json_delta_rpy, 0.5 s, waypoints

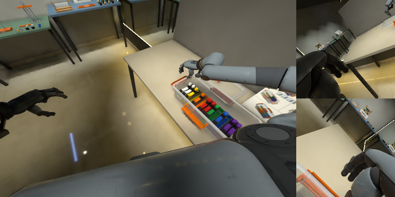R 596 -379 167, 18 -7 -98, 89 43 13, 44, tips 17 16 124, 26 77 125, 6 77 125, -13 40 66. L 440 352 254, 27 -23 -93, -75 55 -36, 74, tips 17 -1 123, 28 -92 124, 6 -92 125, -13 -40 66. Base. Camera 119 -14 660, 55 -11 -83, -20 -98 0

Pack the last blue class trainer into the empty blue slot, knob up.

{"right": {"position": {"x": -0.1, "y": -1.9, "z": -1.2}, "rotation": {"roll": 0.1, "pitch": 0.0, "yaw": 0.0}, "thumb": {"thumb_x": 0.0, "thumb_y": -0.7, "thumb_z": 0.3}, "index": {"index_x": 0.0, "index_y": -0.1, "index_z": 0.0}, "middle": {"middle_x": 0.0, "middle_y": -0.1, "middle_z": 0.0}, "ring": {"ring_x": -0.2, "ring_y": 0.4, "ring_z": -0.3}}, "left": {"position": {"x": 1.2, "y": -1.1, "z": 0.2}, "rotation": {"roll": 0.1, "pitch": 0.1, "yaw": 0.0}, "grip": 0.77, "thumb": {"thumb_x": -0.1, "thumb_y": -0.3, "thumb_z": 0.0}, "index": {"index_x": -0.4, "index_y": 0.1, "index_z": 0.0}, "middle": {"middle_x": 0.0, "middle_y": 0.1, "middle_z": 0.1}, "ring": {"ring_x": -0.2, "ring_y": 0.3, "ring_z": -0.2}}, "base": {"forward": -0.2, "left": 0.0, "turn_left": -13.0}}
